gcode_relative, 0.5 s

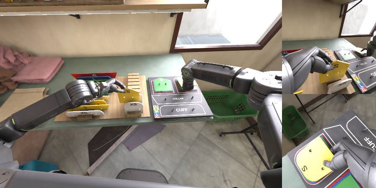R 658 -248 54, 73 5 -68, -61 -42 -67, 8, tips 14 29 104, 18 51 106, 6 47 106, -11 44 103, -23 44 92. L 471 115 177, 10 -71 -69, -99 -14 -1, 0, tips 12 -35 104, 21 -45 105, 5 -45 105, -8 -34 49, -17 -33 44. Base. Head 4 51. Camera 130 6 582, 63 5 -78, 8 -100 0

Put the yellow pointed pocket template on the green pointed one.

T1 G91 G1 X-29.8 Y-3.6 Z2.5 A0.1 B0.1 C0.4 S13.7
T1 M100 (thumb) -1.0 -0.7 0.4
T1 M100 (index) 0.0 1.3 -0.8
T1 M100 (middle) -2.4 0.6 -0.1
T1 M100 (ring) -0.1 2.2 0.0
T1 M100 (little) 0.1 4.6 -1.0
T2 G91 G1 X10.9 Y39.0 Z62.3 A-9.6 B0.7 C-2.6 S0.0
T2 M100 (ring) 0.1 -0.4 -1.4
T2 M100 (little) -0.3 -1.0 -1.1
